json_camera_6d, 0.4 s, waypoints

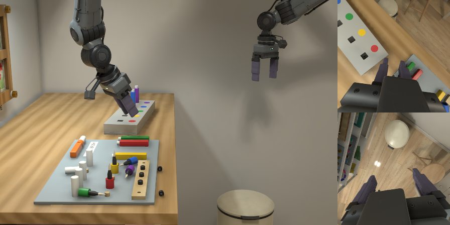R 365 -138 1753, -1 97 25, 77 -15 62, 94. L -120 -6 1419, 43 75 50, 57 21 -80, 29. Base. Camera 437, 0 -97 -25
{"right": {"position": [0.365, -0.138, 1.753], "rotation": [-0.641, -0.194, 0.743, 0.767, -0.152, 0.623], "gripper": 0.094}, "left": {"position": [-0.120, -0.006, 1.419], "rotation": [0.706, -0.622, 0.338, 0.566, 0.208, -0.798], "gripper": 0.029}, "base": [0.000, 0.000, 0.000]}

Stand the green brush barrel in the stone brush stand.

{"right": {"position": [0.366, -0.138, 1.753], "rotation": [-0.641, -0.193, 0.743, 0.767, -0.152, 0.623], "gripper": 0.094}, "left": {"position": [-0.123, 0.024, 1.380], "rotation": [0.891, -0.453, 0.037, 0.164, 0.245, -0.955], "gripper": 0.029}, "base": [0.000, 0.000, 0.000]}
